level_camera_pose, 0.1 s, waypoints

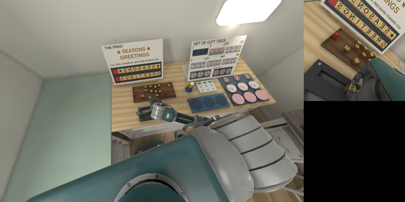R 5 677 275, 1 100 0, -15 0 99, 4, tips 15 33 124, 16 59 125, 7 44 63, -10 42 56, -22 41 51. Base. Head -20 64. Camera 1521, 0 90 44, 100 0 0
R501669319501600500485500599004t500500500i500500500m500500500r500500500l500500500 B500500500 E500500

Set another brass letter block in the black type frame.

R502672319501600500485500599000t501511497i502488496 B499500500 E501499
